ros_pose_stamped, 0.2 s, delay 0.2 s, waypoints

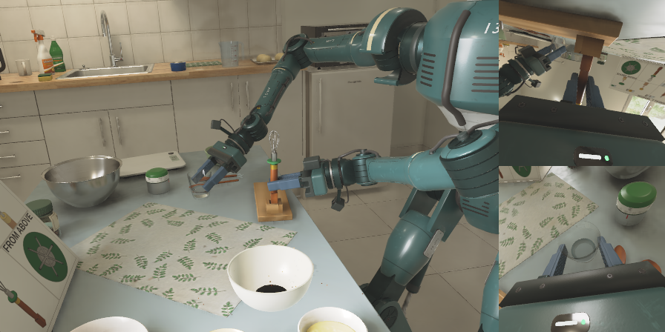R 478 -461 41, 83 -1 -56, 0 -100 1, 57. L 397 -250 81, 70 -69 -20, 70 71 2, 16. Base. Camera 918 473 450, -50 -79 -34, -83 55 -5
right_pose: {position: {x: 0.4781, y: -0.4615, z: 0.0405}, orientation: {x: 0.884, y: -0.001, z: 0.468, w: 0.004}}
right_gripper: {position: 0.0574}
left_pose: {position: {x: 0.3970, y: -0.2505, z: 0.0812}, orientation: {x: 0.298, y: 0.714, z: -0.235, w: 0.589}}
left_gripper: {position: 0.0162}
base: {forward: 0.0000, left: 0.0000, turn_left: 0.000}

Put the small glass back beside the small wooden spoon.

right_pose: {position: {x: 0.4786, y: -0.4623, z: 0.0399}, orientation: {x: 0.884, y: 0.000, z: 0.467, w: 0.004}}
right_gripper: {position: 0.0476}
left_pose: {position: {x: 0.3972, y: -0.2511, z: 0.0698}, orientation: {x: 0.298, y: 0.713, z: -0.235, w: 0.589}}
left_gripper: {position: 0.0002}
